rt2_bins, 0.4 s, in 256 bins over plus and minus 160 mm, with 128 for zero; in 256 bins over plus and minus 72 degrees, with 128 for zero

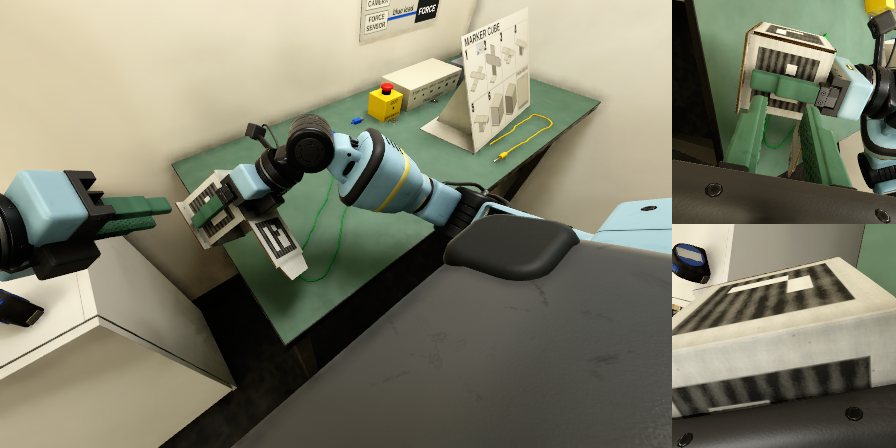R 564 -82 879, 36 72 -60, 37 -70 -61, 92. L 513 -1 984, 36 -69 -63, -35 -72 59, 27. Base. Camera 197 -48 1231, 50 -39 -77, -62 -78 0

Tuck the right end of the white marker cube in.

0 128 128 128 128 128 128 58 120 127 125 128 128 128 182 128 128 128
